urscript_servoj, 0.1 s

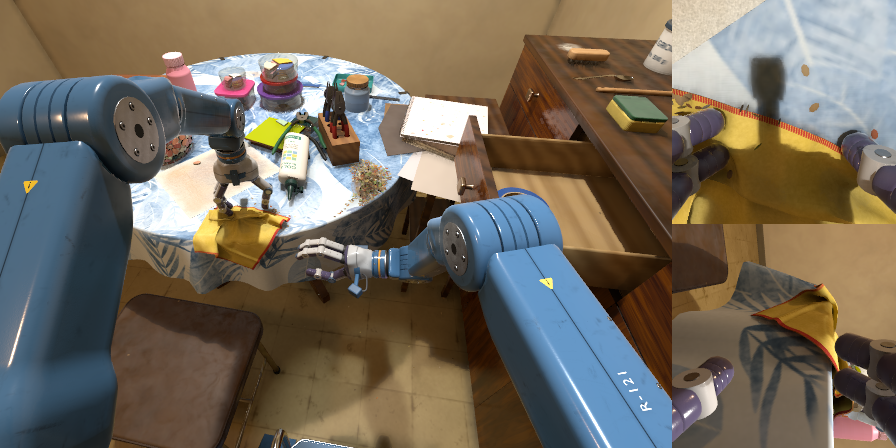R joints 101 -18 75 103 -76 -155, 554 137 730, 0 98 -17, 0 17 98, 59, tips 0 -39 145, 12 37 147, -12 37 147. L joints 121 9 62 -7 -57 103, 663 309 778, 1 2 -100, 30 -95 -1, 67, tips 0 43 146, 12 -42 146, -12 -41 147. Torso joints 560. Head 9 47. Camera 152 11 1320, 66 10 -74, 15 -99 0
servoj([1.7677, -0.3086, 1.3076, 1.7949, -1.3329, -2.6983]) # right
rq_move(136) # right
set_thumb([0.000, -0.039, 0.145]) # right
set_index([0.012, 0.037, 0.147]) # right
set_middle([-0.012, 0.037, 0.147]) # right
servoj([2.1191, 0.1643, 1.0883, -0.1156, -0.9977, 1.7985]) # left
rq_move(119) # left
set_thumb([0.000, 0.043, 0.146]) # left
set_index([0.012, -0.042, 0.146]) # left
set_middle([-0.012, -0.041, 0.147]) # left
set_torso([0.560])
set_head([0.1499, 0.8195])

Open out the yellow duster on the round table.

servoj([1.7629, -0.3077, 1.2987, 1.7920, -1.3312, -2.6924]) # right
rq_move(134) # right
set_thumb([0.000, -0.040, 0.146]) # right
set_index([0.012, 0.038, 0.147]) # right
set_middle([-0.012, 0.038, 0.147]) # right
servoj([2.0479, 0.1591, 0.9652, -0.0767, -1.0417, 1.7546]) # left
rq_move(120) # left
set_middle([-0.012, -0.041, 0.148]) # left
set_head([0.1480, 0.8201])
